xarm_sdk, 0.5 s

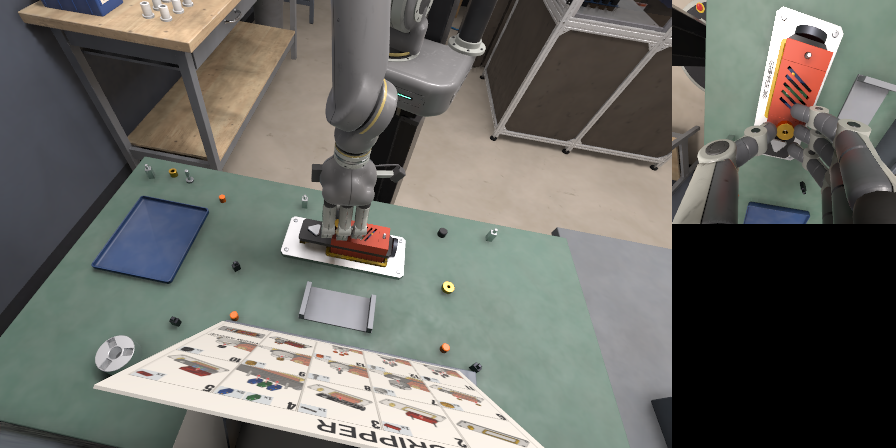R 429 89 99, 0 0 -100, 86 50 0, 21, tips 0 -22 176, 30 17 177, 0 23 178, -30 17 177. Base. Camera 817 231 641, -56 -22 -80, -47 88 9
arm.set_servo_cartesian([428.6, 89.0, 99.4, 179.8, 0.2, 120.2])
arm.set_gripper_position(118)
arm.move_thumb(0.0, -21.7, 175.8)
arm.move_index(30.3, 16.9, 177.1)
arm.move_middle(0.0, 22.6, 178.1)
arm.move_ring(-30.3, 16.9, 177.0)
base.move(0.0, 0.0, 0.0)

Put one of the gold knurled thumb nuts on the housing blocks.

arm.set_servo_cartesian([427.5, 90.1, 98.1, 179.8, 0.1, 60.0])
arm.set_gripper_position(33)
arm.move_thumb(0.0, -16.9, 173.8)
arm.move_index(30.3, 17.0, 177.1)
arm.move_middle(0.0, 14.7, 176.1)
